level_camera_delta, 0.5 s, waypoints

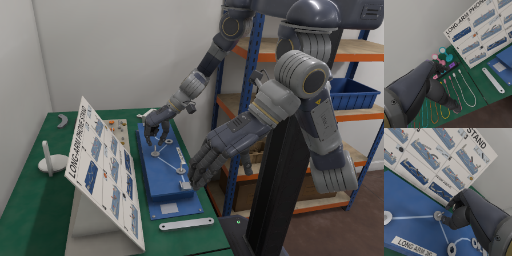R -99 515 848, -7 100 -3, -96 -8 -28, 9, tips 15 30 124, 15 64 126, 7 44 74, -10 40 66, -21 39 60. L 81 334 445, 0 100 0, 97 0 26, 96, tips 15 12 123, 21 -106 124, 4 -106 125, -13 -107 122, -28 -104 102. Base. Camera 613, 3 47 88, 100 -6 0

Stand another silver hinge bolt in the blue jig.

R434483559501482497495t500502500i500497500m500500501r500500501l501500500 L500500500 B500500500
